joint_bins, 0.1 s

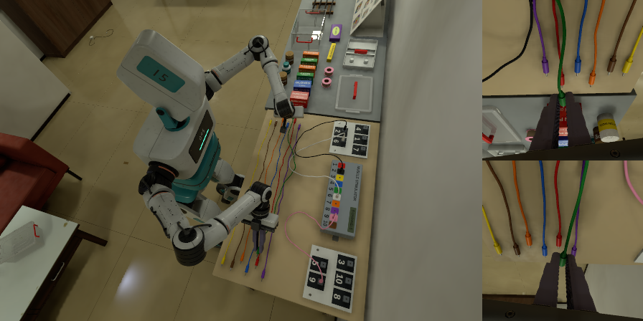R joints 113 36 -124 111 -93 97 -14, 425 -311 90, 2 -56 -83, 99 -9 8, 11. L joints 109 45 -120 111 -100 100 -22, 434 354 88, 3 56 -83, -99 -6 -8, 11. Torso joints 311. Base. Camera 594 -500 1129, -28 45 -85, 95 28 -17

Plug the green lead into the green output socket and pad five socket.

130 131 132 122 130 124 129 1 130 122 134 121 137 124 135 0 127 128 128 128
